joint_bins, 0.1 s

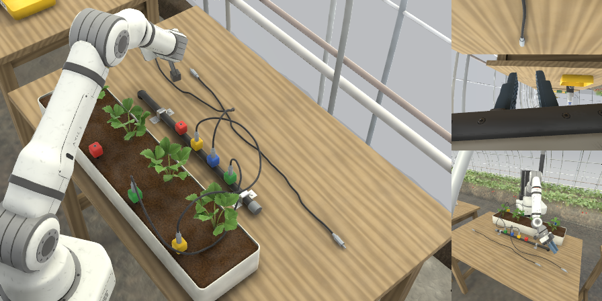R joints 9 54 82 90 35 48, 827 11 108, 65 47 -60, -67 72 -15, 25. Torso joints 511. Base. Camera -438 -504 1252, 62 15 -77, 24 -97 1

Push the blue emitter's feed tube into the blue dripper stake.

127 137 117 127 129 141 57 128 128 128 128
